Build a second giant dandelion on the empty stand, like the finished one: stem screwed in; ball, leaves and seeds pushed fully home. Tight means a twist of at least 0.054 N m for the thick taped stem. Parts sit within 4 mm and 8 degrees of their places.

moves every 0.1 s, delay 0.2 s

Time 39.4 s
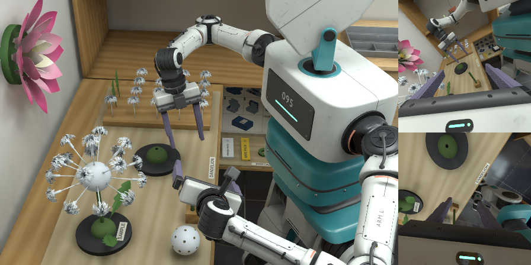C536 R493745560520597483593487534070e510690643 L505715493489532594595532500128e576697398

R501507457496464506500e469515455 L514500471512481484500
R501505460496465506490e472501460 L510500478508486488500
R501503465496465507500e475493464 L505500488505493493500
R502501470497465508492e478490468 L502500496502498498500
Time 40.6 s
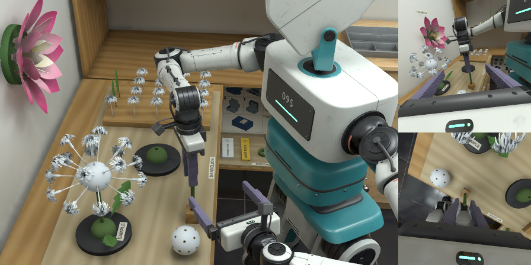C536 R496749526503600499465502594035e480697598 L513715477461517591592500539128e610693394

R501521501500498500500e503508503
R500519500
R500518500
R500516500
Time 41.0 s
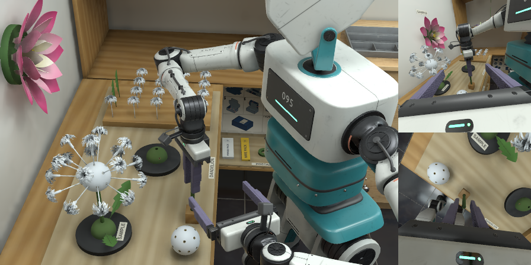C536 R497756526500600500456500590035e480697599 L513715477461517591592500539128e610693394

R500510500
hold
hold
hold
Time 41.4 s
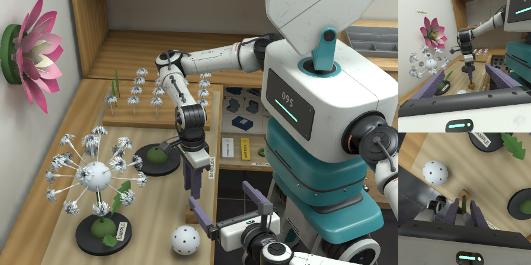C536 R497762526500600500456500590035e481700599 L513715477461517591592500539128e610693394

hold
R501500499500500500474
hold
hold
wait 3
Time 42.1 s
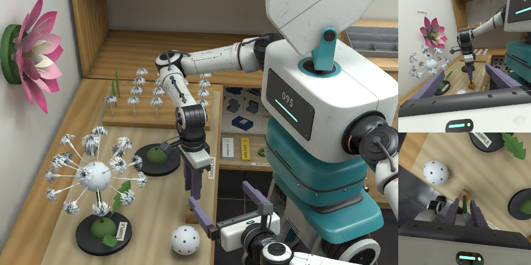C536 R497762526500600500456500590035e481700599 L513715477461517591592500539128e610693394

hold
hold
R500492500
R500484500
R500476500
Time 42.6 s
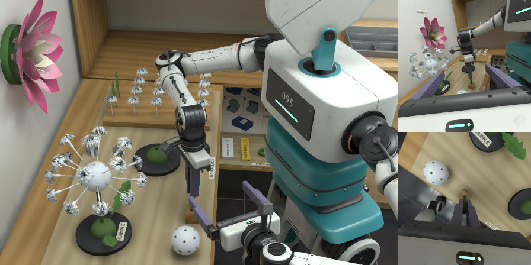C536 R497762526500600500456500590011e481700599 L513715477461517591592500539128e610693394

R500472501
R497471504499500499500
R493476510498501497500
R484489524496502494500
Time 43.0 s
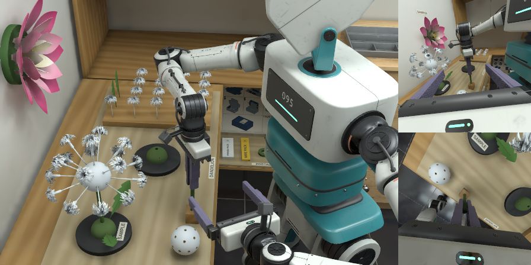C536 R497752526500600500457500590011e480696598 L513715477461517591592500539128e610693394

R476501538495503491500
R472504549495504492500
R471502553495504496500
R473499556
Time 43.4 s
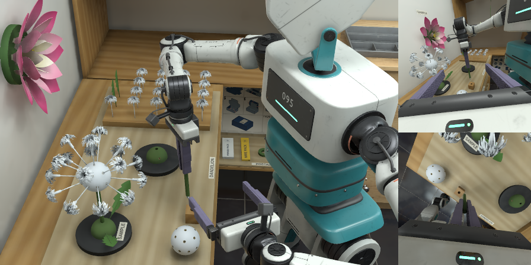C536 R492746534506600495459507591011e485692614 L513715477461517591592500539128e610693394

R475496558500502502500
R477492559502501504500
R478489560504499505500
R479487558506496506500
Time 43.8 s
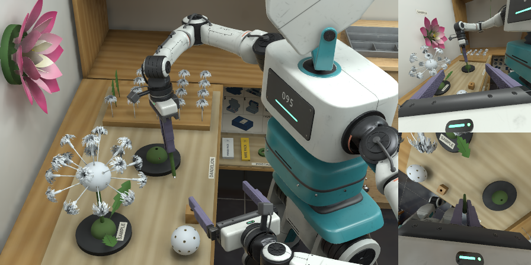C536 R479746561511599489464514592011e501685637 L513715477461517591592500539128e610693394

R480488554506495506500
R484495541506496505500
R490503527505497503500
R495510513
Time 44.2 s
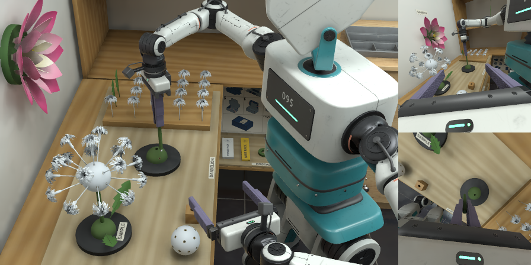C536 R470741586503600495459505591011e515677647 L513715477461517591592500539128e610693394

R498512504
R499511500
R500509499
R500505499
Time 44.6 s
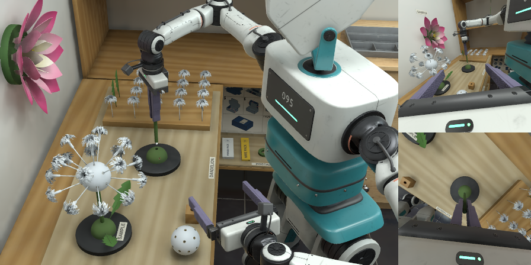C536 R467744593500600500457500590011e518676649 L513715477461517591592500539128e610693394

R500502500
hold
hold
R500501500
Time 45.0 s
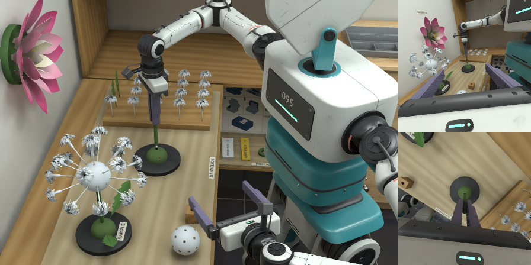C536 R467747593500600500457500590011e517676649 L513715477461517591592500539128e610693394

R500503500
R500505500
R500506500
R500506500
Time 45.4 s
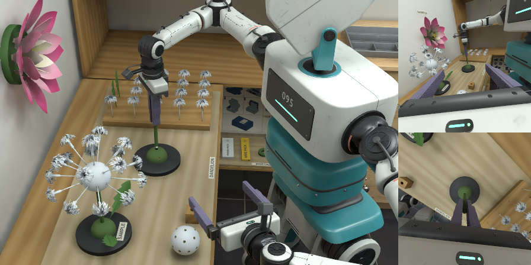C536 R467748593500600500457500590011e517676649 L513715477461517591592500539128e610693394

R500505500
hold
hold
R500501500500514500500
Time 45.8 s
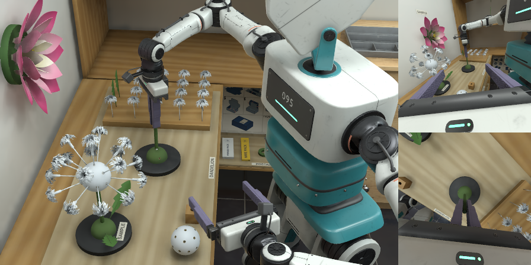C536 R467750593500600500457500590011e517677649 L513715477461517591592500539128e610693394

R500501500500529500500
R500501500500542500500
R500501500500551500500
R500501500500555500500
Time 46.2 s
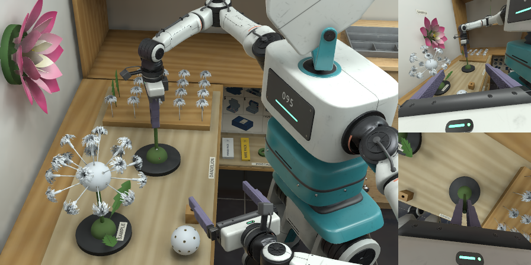C536 R467750593500600500477500597011e517677649 L513715477461517591592500539128e610693394

R500501500500555500500
R500501500500555500500
R500501500500555500500
R500501500500555500500
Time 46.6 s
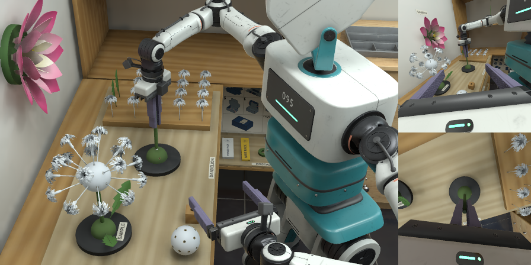C536 R467750593500600500562500579011e517677649 L513715477461517591592500539128e610693394

R500501500500555500500
R500501500500555500500
R500501500500555500500
R500501500500556500500
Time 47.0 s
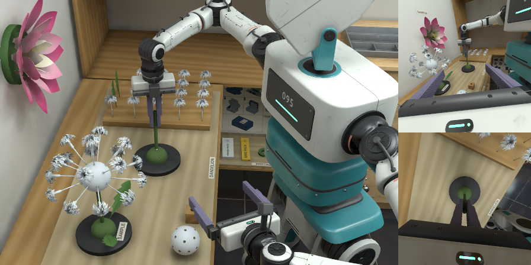C536 R467750593500600500600500507011e518676649 L513715477461517591592500539128e610693394

R500501500500556500500
R500501500500555500500
R500501500500555500500
R500501500500555500500
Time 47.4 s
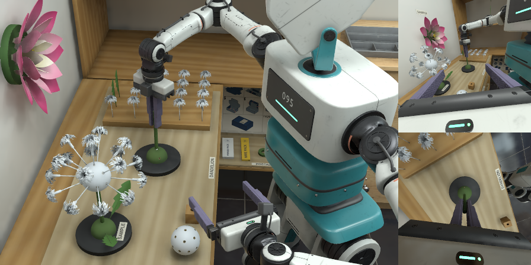C536 R467750593499600500572500430011e518676649 L513715477461517591592500539128e610693394

R500501500500555500500
R500501500500555500500
R500501500500555500500
R500501500500555500500
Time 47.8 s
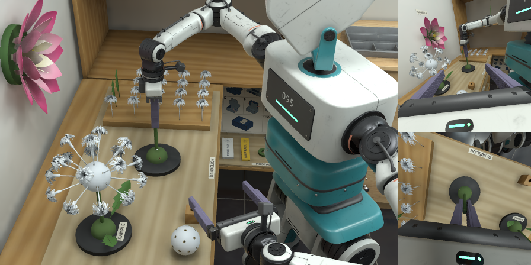C536 R467750593499600500497500400011e518676649 L513715477461517591592500539128e610693394

R500501500500555500500
R500501500500555500500
R500501500500555500500
R500501500500555500500
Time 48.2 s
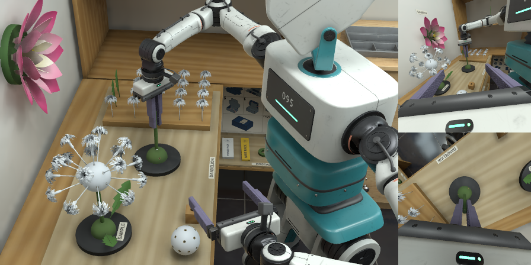C536 R467750593500600500424500435011e517676649 L513715477461517591592500539128e610693394

R500501500500554500500
R500501500500546500500
R500501500500535500500
R500501500500520500500
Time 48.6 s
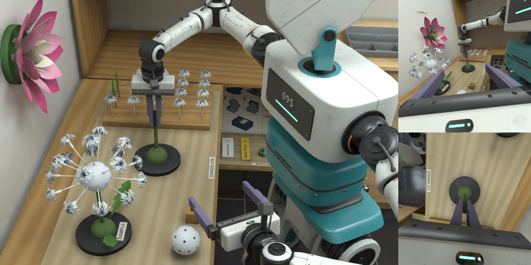C536 R467750593500600500401500511011e517677649 L513715477461517591592500539128e610693394

hold
hold
hold
R500501500500500500509
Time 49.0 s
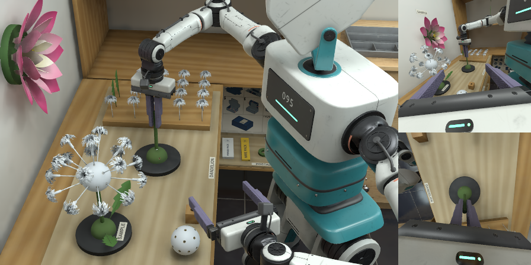C536 R467750593500600500406500535011e517677649 L513715477461517591592500539128e610693394

hold
hold
hold
hold
hold
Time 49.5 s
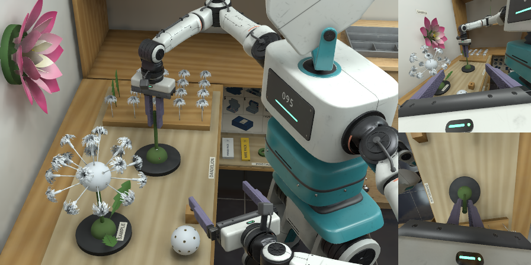C536 R467751593500600500407500536020e517677649 L513715477461517591592500539128e610693394

R500500500500492500500
R500500500500478500500
R500500500500464500500
R500500500500452500500
R500499500500446500500
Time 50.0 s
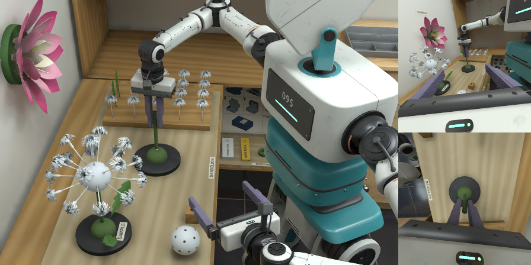C536 R467751593500600500402500521020e517677649 L513715477461517591592500539128e610693394

R499499500500444500500
R500500500500444500500
R500501500500444500500
R500500501500444500500
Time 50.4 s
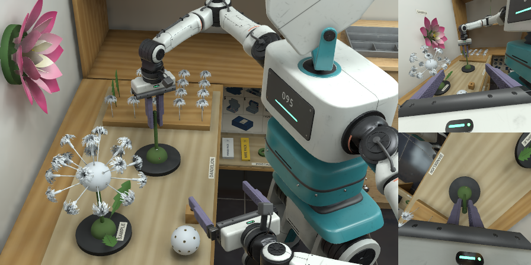C536 R467751593500600500411500455020e517677649 L513715477461517591592500539128e610693394

R500500501500443500500
R500500500500443499500
R500500499500444500500
R500500499500444500500
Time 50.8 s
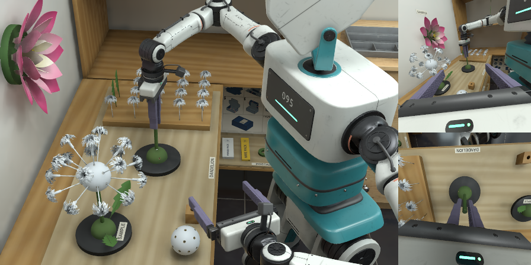C536 R467751594499600500486500401020e518676649 L513715477461517591592500539128e610693394

R500500500500444500500
R500500500500444500500
R500500501500443500500
R500500501500443500500
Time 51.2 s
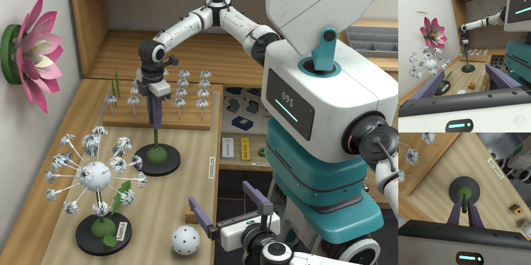C536 R467751593500600500565500424020e517676649 L513715477461517591592500539128e610693394

R500500500500444500500
R500500500500444501500
R500500500500444501500
R500500500500444500500
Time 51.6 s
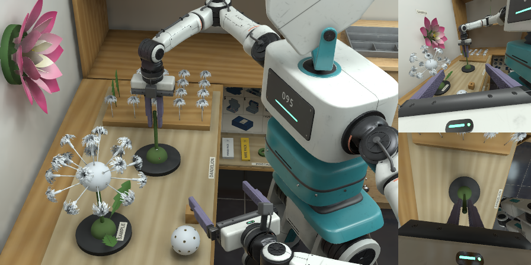C536 R467751594500600500599500489020e517676649 L513715477461517591592500539128e610693394

R500500500500443500500
R500500500500443500500
R500500500500444500500
R500500499500444500500
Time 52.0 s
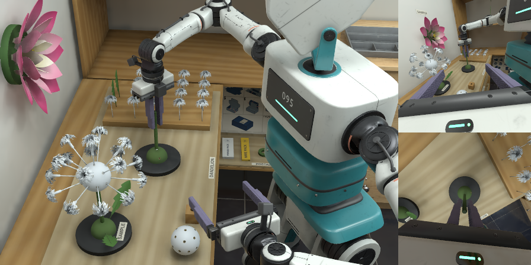C536 R467751593500600500566500575020e517676649 L513715477461517591592500539128e610693394

R500500500500444500500
R500500500500449500500
R500500500500458500500
R500500500500471500488
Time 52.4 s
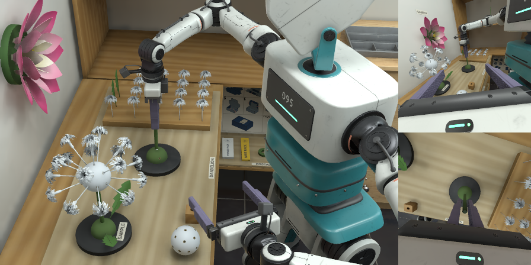C536 R467751593500600500487500599020e517676649 L513715477461517591592500539128e610693394

R500500500500487500500
hold
hold
hold
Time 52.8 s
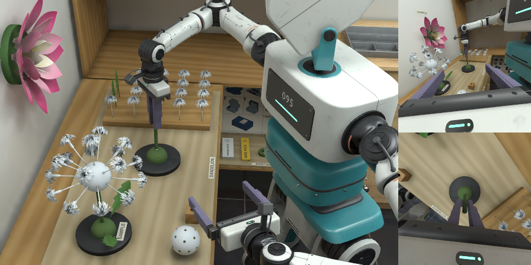C536 R467751593500600500446500584017e517676649 L513715477461517591592500539128e610693394

hold
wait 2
R500500500500514500500
R500500500500530500500
R500500500500543500500
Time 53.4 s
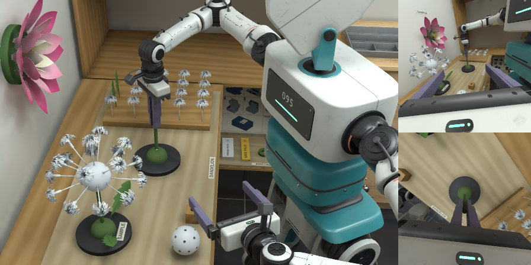C536 R467751593500600500448500586011e517676649 L513715477461517591592500539128e610693394

R500500500500552500500
R500500500500556500500
R500500500500556500500
R500500500500556500500
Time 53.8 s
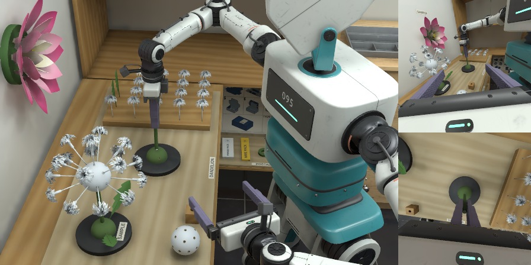C536 R467751593500600500514500599011e517676649 L513715477461517591592500539128e610693394

R500500500500556500500
R500500500500556500500
R500500500500557500500
R500500500500557500500
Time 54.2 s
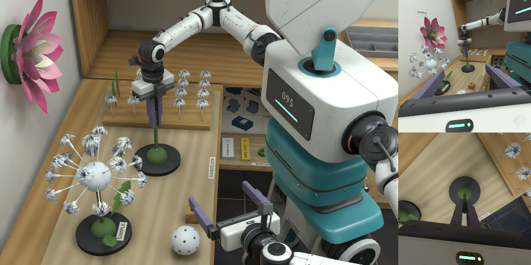C536 R467751593500600500584500555011e517676649 L513715477461517591592500539128e610693394

R500500500500556500500
R500500500500556500500
R500500500500557500500
R500500500500557500500
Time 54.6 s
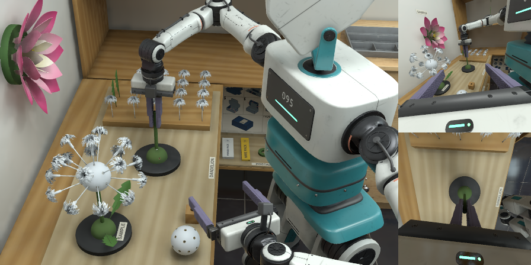C536 R467751593500600500599500483011e518676649 L513715477461517591592500539128e610693394

R500500500500556500500
R500500500500556500500
R500500500500556500500
R500500500500556500500
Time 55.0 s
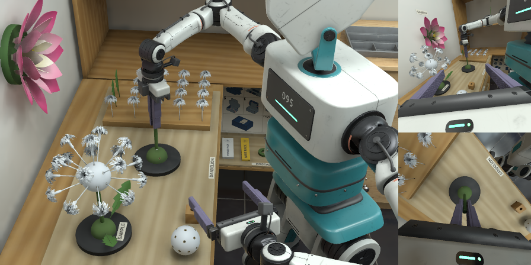C536 R467751593499600500543500410011e518676649 L513715477461517591592500539128e610693394

R500500500500557500500
R500500500500557500500
R500500500500556500500
R500500500500556500500
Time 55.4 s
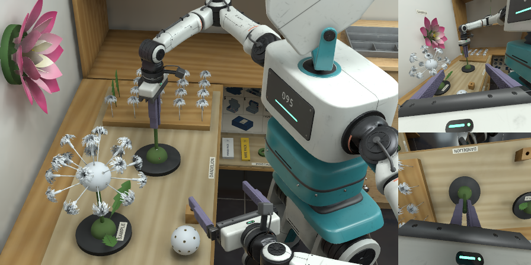C536 R467751593500600500459500409011e517676649 L513715477461517591592500539128e610693394

R500500500500557500500
R500500500500557500500
R500500500500555500500
R500500500500547500500
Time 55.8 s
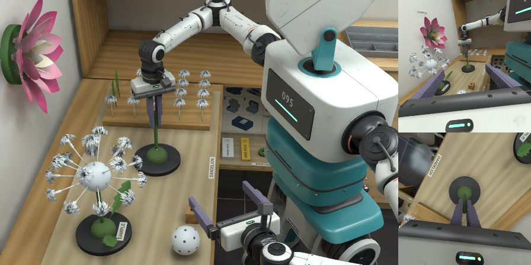C536 R467751593500600500404500471011e517676649 L513715477461517591592500539128e610693394

R500500500500536500500
R500500500500520500500
hold
hold
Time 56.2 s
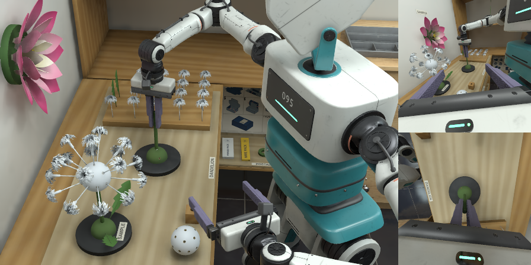C536 R467751593500600500404500529011e517676649 L513715477461517591592500539128e610693394

R500500500500500500509
hold
hold
hold
R500500500500497500500
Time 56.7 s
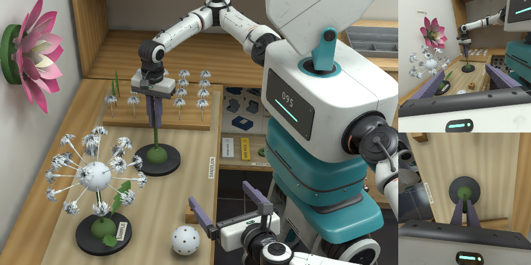C536 R467751593500600500406500535019e517676649 L513715477461517591592500539128e610693394

R500500500500486500500
R500500500500472500500
R500500500500458500500
R500500500500448500500
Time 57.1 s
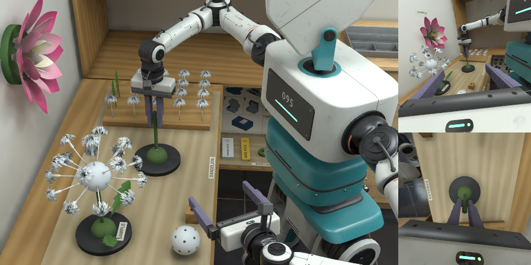C536 R467751593500600500402500521020e517676649 L513715477461517591592500539128e610693394

R500500500500444500500
R500500500500444500500
R500500500500444500500
R500500500500443500500
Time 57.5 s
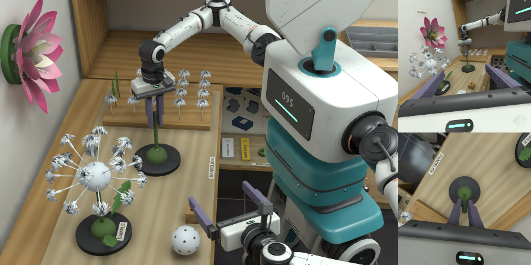C536 R467751593500600500416500446020e517676649 L513715477461517591592500539128e610693394

R500500500500443499500
R500500500500444499500
R500500500500444500500
R500500500500444501500
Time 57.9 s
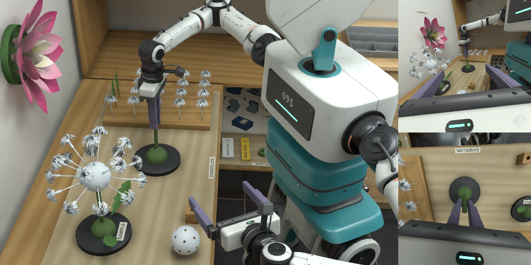C536 R467751593500600500486500401020e517676649 L513715477461517591592500539128e610693394

R500500500500444500500
R500500500500443500500
R500500500500443500500
R500500500500444500500
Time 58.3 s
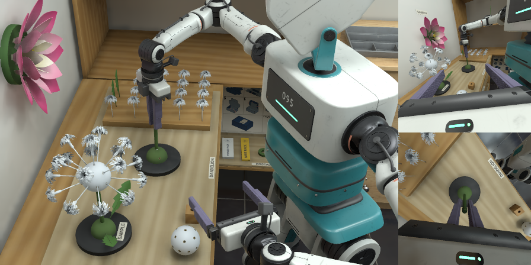C536 R467751593500600500565500424020e517676649 L513715477461517591592500539128e610693394

R500500500500444500500
R500500500500444500500
R501500500500444500500
R500500500500443500500
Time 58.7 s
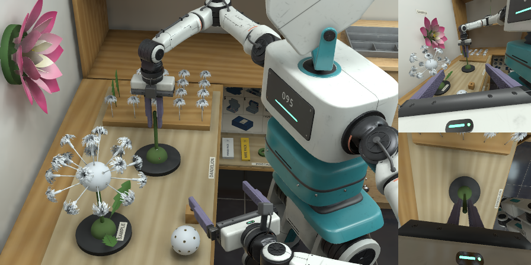C536 R467751593500600500600500499020e517676648 L513715477461517591592500539128e610693394

R500500500500443501500
R500500500500444501500
R500500500500444500500
R500500500500444500500
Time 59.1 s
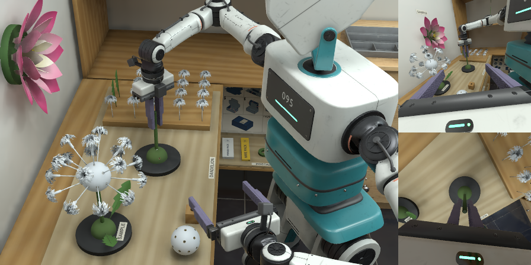C536 R467751593500600500566500575020e517676649 L513715477461517591592500539128e610693394

R500500500500444500500
R500500500500445500500
R500500500500453500500
R500500500500464500489
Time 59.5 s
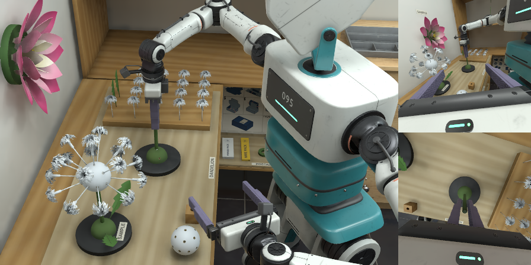C536 R467751593500600500498500600020e517676649 L513715477461517591592500539128e610693394

R500500500500480500500
R500500500500493500500
hold
hold
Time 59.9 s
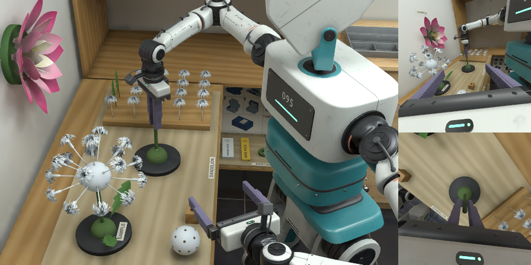C536 R467751593499600500446500584013e517676649 L513715477461517591592500539128e610693394

hold
R500500500500514500497
R500500500500530500500
R500500500500543500500
R500500500500552500500
